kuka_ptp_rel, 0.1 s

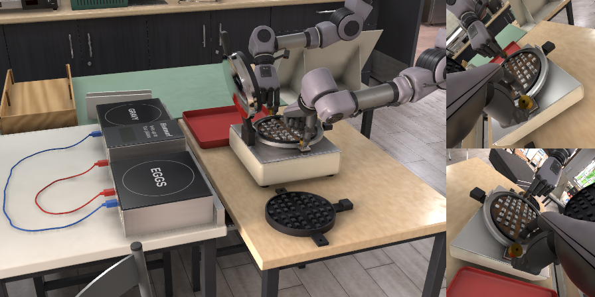R joints 21 4 63 -140 82 92, 502 -106 131, -1 -1 -100, 15 99 -1, 14, tips 14 26 124, 22 68 125, 5 44 67, -12 41 59, -27 37 54. L joints 22 7 61 -137 87 83, 491 129 130, 0 0 -100, 1 100 0, 13, tips 12 -26 123, 22 -66 125, 5 -44 67, -11 -40 59, -27 -38 53. Torso joints 635. Base. Camera 1037 1306 747, -23 -86 -45, -97 26 0

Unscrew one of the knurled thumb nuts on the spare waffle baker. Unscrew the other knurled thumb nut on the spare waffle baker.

R: PTP_REL {A1 -3.56, A2 -0.47, A3 5.52, A4 -3.88, A5 -5.25, A6 11.77}
R: SET_thumb({thumb_x 0.0, thumb_y 3.8, thumb_z 0.0})
R: SET_index({index_x 0.2, index_y 0.8, index_z 1.0})
R: SET_middle({middle_x 0.0, middle_y 0.0, middle_z 4.0})
R: SET_ring({ring_x 0.0, ring_y 0.0, ring_z 4.0})
R: SET_little({little_x 0.0, little_y 0.0, little_z 3.0})
L: PTP_REL {A1 4.03, A2 -1.08, A3 -5.94, A4 -4.28, A5 4.36, A6 -11.09}
L: GRIP(13.2)
L: SET_thumb({thumb_x 3.2, thumb_y 0.8, thumb_z 0.3})
L: SET_index({index_x 0.2, index_y 0.2, index_z 1.0})
L: SET_middle({middle_x 0.0, middle_y 0.0, middle_z 6.9})
L: SET_ring({ring_x 0.0, ring_y 0.0, ring_z 6.9})
L: SET_little({little_x 0.1, little_y -0.6, little_z 6.2})
